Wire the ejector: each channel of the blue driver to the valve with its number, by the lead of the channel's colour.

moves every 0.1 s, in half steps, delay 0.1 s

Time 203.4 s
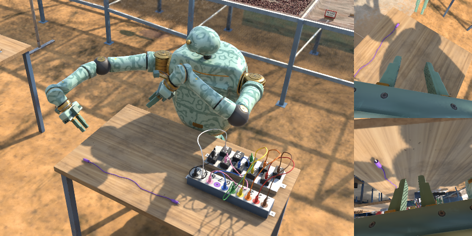C538 R395814629561575476535501594022e410764693 L471765619434575507516505599044e568757585

B497494474
B497496482
B498498490
hold
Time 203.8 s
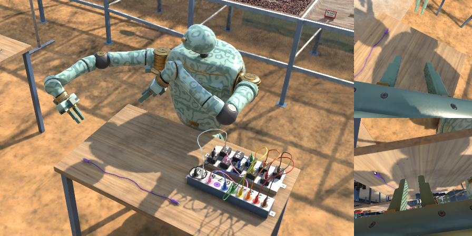C538 R388814643559575472542501591022e408764707 L464765627435575512523505597044e556757587

hold
hold
hold
hold
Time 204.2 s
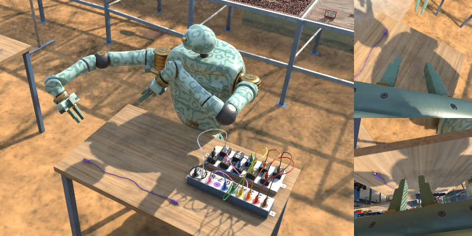C538 R388814643559575472542501591022e408764708 L464765627435575512524505597044e555757587

hold
hold
R503506495502500506522 L507512489498502494500
R507512486506500513500 L515530474493504488500
R512520474510498521500 L524552454488508479500
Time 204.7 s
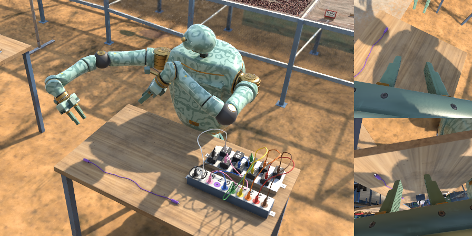C538 R389815642557578473542501591044e408764708 L465767625437577512525506597044e556757587

R515528464512498529500 L534570438484512472500
R514530457512498537500 L542580426482514466500
R514528454515498540500 L545584420479514463500
R514526454515498540500 L546580415479514463500
